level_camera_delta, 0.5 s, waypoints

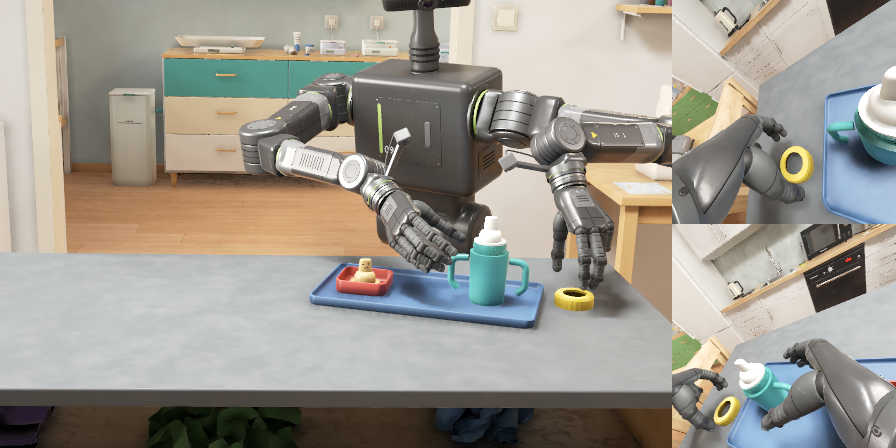R 201 435 1573, 85 47 -24, -28 0 -96, 92, tips 15 -7 125, 21 100 125, 4 100 125, -13 100 122, -28 101 104. L 395 474 1559, -1 100 0, -31 0 95, 80, tips 15 1 125, 24 -94 126, 7 -95 126, -9 -41 66, -21 -39 59. Base. Camera 530, 1 25 97, 100 -2 0

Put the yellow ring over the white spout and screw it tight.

R501503499500500500498t500502500i500497500m500498500r500498500l500498501 L506513500500500500500t500500500i500500500m500500500l500500500 B500500500
